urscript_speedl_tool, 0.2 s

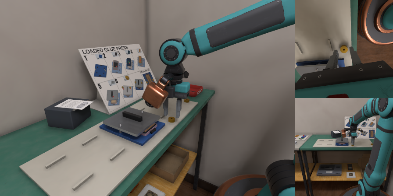R 89 280 564, 0 100 0, 90 -1 -44, 36. Camera 321, 0 36 93, 100 1 0

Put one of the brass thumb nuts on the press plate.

speedl(in_tool([-0.004, -0.001, 0.042, 0.00, 0.00, 0.00]), a=5)
rq_move(172)
